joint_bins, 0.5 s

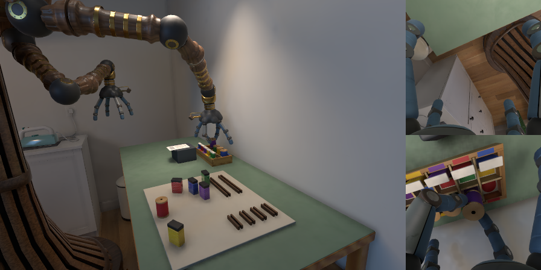R joints 41 85 -122 73 93 -51 26, 798 -346 98, 12 5 -99, 99 12 13, 34, tips 0 -27 179, 124 0 173, 0 27 179, -123 0 174. L joints -85 57 95 137 -64 -110 41, 447 139 252, 0 0 -100, 0 -100 0, 195, tips 0 110 179, 110 0 179, 0 -110 179, -110 0 179. Torso joints 456. Base. Camera -55 -1157 409, 67 70 -24, 71 -70 -5

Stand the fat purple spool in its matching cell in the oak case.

125 125 128 122 130 124 124 25 128 128 128 128 128 128 128 128 128 128 128 128 128 128 128 128 128 128 128 255 128 128 128 128 128 128 128 128 128 128 128 128 128 128 128 128
